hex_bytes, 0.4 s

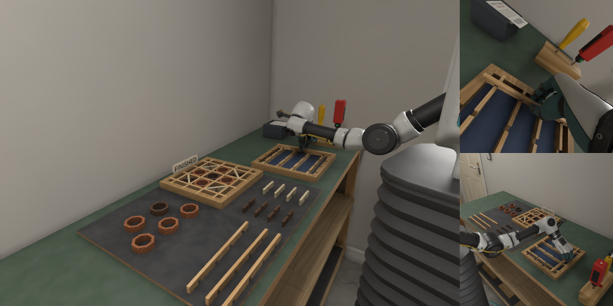R 316 430 1142, -3 100 8, 57 -6 82, 4, tips 14 38 124, 22 57 126, 4 57 125, -10 40 66, -21 39 59. Base. Camera 469, -1 36 93, 100 2 0

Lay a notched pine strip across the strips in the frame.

7EE7F083A7877F97FAFFF800800800800800800800800800800800800800800800800800800
